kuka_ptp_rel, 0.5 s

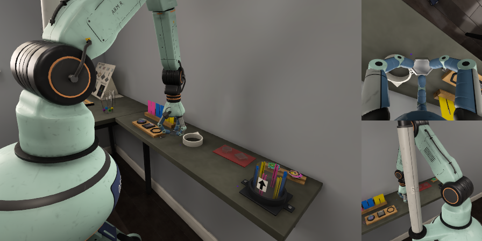R joints -39 35 119 -17 20 -59, 307 267 51, 1 -1 -100, -40 92 -1, 36, tips 0 -26 132, 22 13 132, -23 13 132. Torso joints 272. Base. Camera 98 -463 410, 29 88 -36, 95 -31 1

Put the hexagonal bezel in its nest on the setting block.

PTP_REL {A1 -14.10, A2 5.59, A3 -10.04, A4 0.55, A5 6.17, A6 -11.71}
GRIP(21.1)
